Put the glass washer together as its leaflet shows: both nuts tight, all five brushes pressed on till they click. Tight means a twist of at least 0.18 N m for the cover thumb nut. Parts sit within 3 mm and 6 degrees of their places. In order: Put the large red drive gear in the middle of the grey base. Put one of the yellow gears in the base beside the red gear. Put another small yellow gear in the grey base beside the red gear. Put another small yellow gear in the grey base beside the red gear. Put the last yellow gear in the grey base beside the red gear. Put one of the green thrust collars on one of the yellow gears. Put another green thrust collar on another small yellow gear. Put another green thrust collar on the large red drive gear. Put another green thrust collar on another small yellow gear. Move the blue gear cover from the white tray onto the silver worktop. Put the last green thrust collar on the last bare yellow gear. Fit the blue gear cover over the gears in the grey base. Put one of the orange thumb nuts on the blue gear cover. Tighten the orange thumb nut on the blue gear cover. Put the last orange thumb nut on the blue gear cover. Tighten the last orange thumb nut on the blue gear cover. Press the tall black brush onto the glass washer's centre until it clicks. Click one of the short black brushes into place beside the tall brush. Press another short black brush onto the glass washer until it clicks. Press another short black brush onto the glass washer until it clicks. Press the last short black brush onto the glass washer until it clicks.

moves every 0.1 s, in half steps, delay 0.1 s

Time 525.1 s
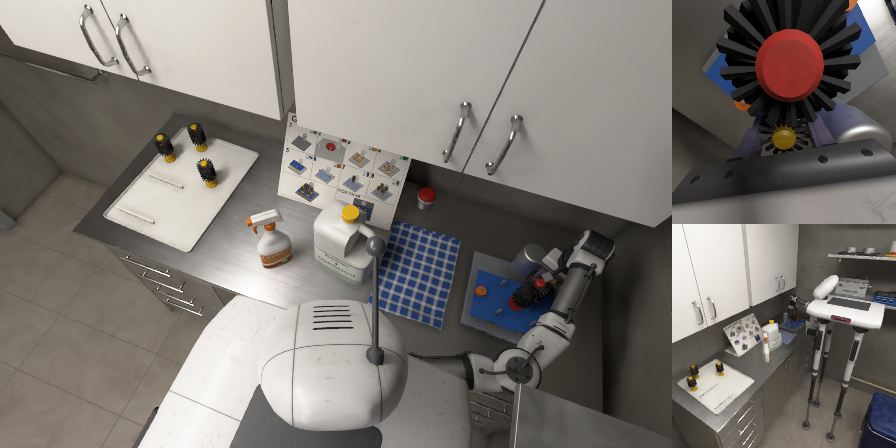C558 R657752358500600499434500575051e601710289

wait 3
R500506500
R500510500
R500514500
R500518500
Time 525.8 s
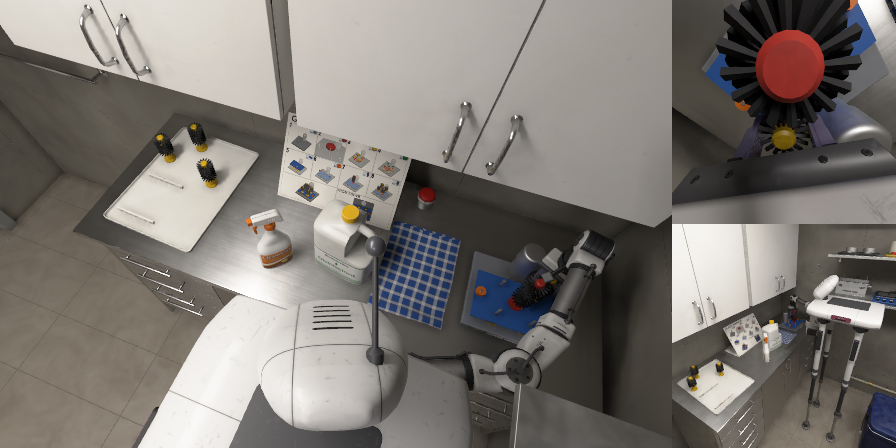C558 R657753358500600500434500575051e601710289

R500522500
R502528501
R502532501
R502534501
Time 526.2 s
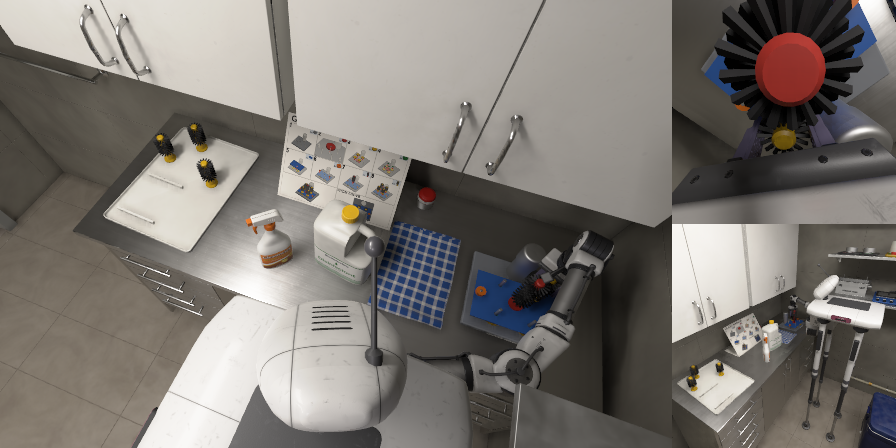C558 R657753358500600500434500575051e601710289

R502538501
R502544501
R503504503
hold
hold
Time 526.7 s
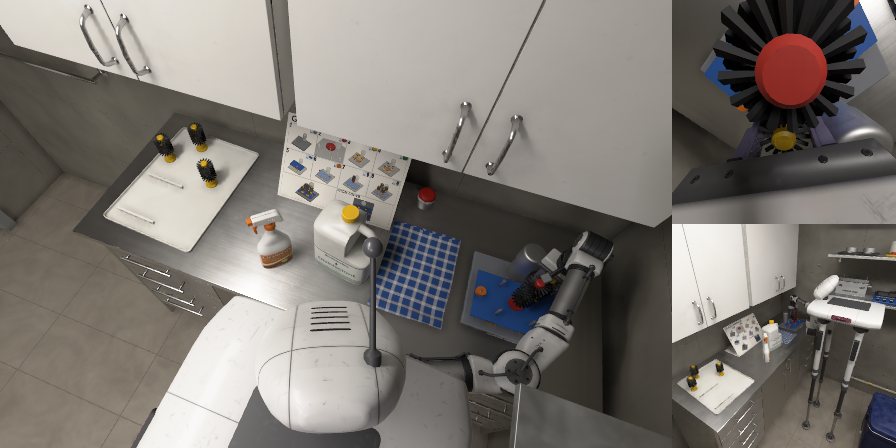C558 R657753358500600500434500575051e601711289

hold
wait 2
R502500501
R502498501
hold
